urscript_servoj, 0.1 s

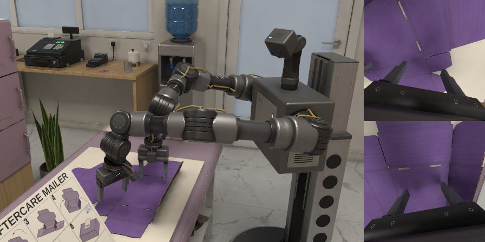R joints 106 -9 -114 68 -69 24 92, 569 33 40, 2 4 -100, -97 23 -1, 80. L joints 101 8 -117 43 -65 34 77, 717 161 56, 11 -25 -96, 82 57 -5, 86. Torso joints 494. Base. Camera 629 1265 736, -13 -93 -36, -99 13 1
servoj([1.8541, -0.1547, -1.9814, 1.1835, -1.2050, 0.4209, 1.6041]) # right
rq_move(70) # right
servoj([1.7712, 0.1454, -2.0410, 0.7487, -1.1373, 0.5860, 1.3468]) # left
rq_move(56) # left
set_torso([0.494])
set_base([0.000, 0.000, 0.0000])

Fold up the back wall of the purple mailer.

servoj([1.8140, -0.1452, -1.9603, 1.1804, -1.2113, 0.3747, 1.7375]) # right
servoj([1.7571, 0.1427, -2.0060, 0.7140, -1.1523, 0.5202, 1.4810]) # left
set_base([0.000, 0.000, -0.0003])
